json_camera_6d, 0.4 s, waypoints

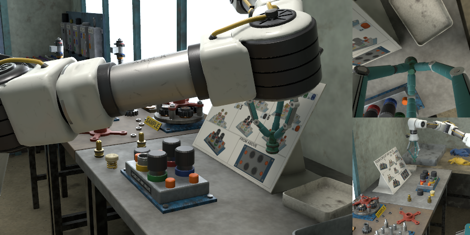R 209 31 957, 0 97 26, -47 22 -86, 10, tips 0 -10 198, 10 7 199, -10 6 199. Camera 433, 0 -97 -25
{"arm": {"position": [0.209, 0.031, 0.957], "rotation": [0.884, 0.122, -0.451, -0.467, 0.225, -0.855], "gripper": 0.010, "thumb": [0.000, -0.010, 0.198], "index": [0.010, 0.007, 0.199], "middle": [-0.010, 0.006, 0.199]}}

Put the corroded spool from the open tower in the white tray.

{"arm": {"position": [0.330, 0.050, 0.917], "rotation": [0.712, 0.174, -0.680, -0.702, 0.179, -0.689], "gripper": 0.016, "thumb": [0.000, 0.008, 0.191], "index": [-0.017, -0.008, 0.186], "middle": [0.016, -0.008, 0.186]}}
